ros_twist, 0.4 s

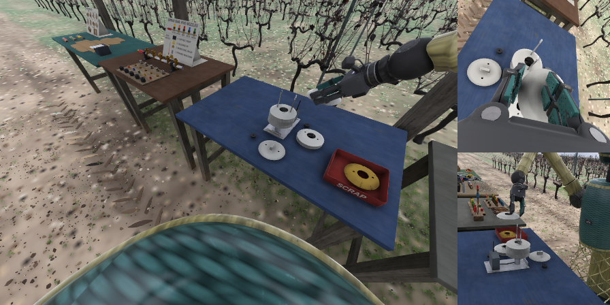R 753 -74 265, 39 61 -69, 92 -33 23, 42. Base. Camera 120 30 557, 60 26 -76, 40 -92 0

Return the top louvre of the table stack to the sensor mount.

twist: {linear: {x: 0.026, y: 0.233, z: 0.028}, angular: {x: 0.01, y: 0.01, z: -0.13}}
gripper: {position: 0.037}
cmd_vel: {linear: {x: 0.000, y: 0.000}, angular: {z: 0.000}}
